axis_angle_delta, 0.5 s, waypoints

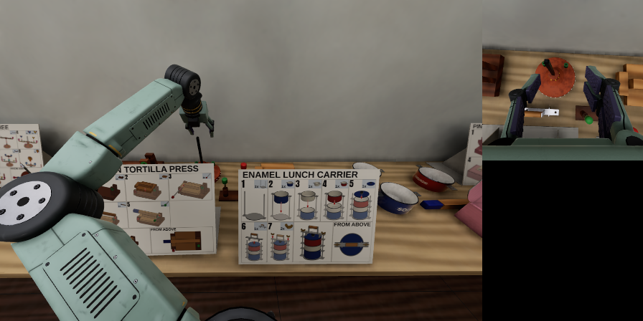R 848 161 280, 55 3 -83, 5 -100 0, 69. Base. Camera 243 0 562, 81 0 -58, 0 -100 0

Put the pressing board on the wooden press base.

position: 1.1 -10.9 -8.4; rotation: 0.00 0.39 -0.92 32.6
base: 0.0 0.0 0.0
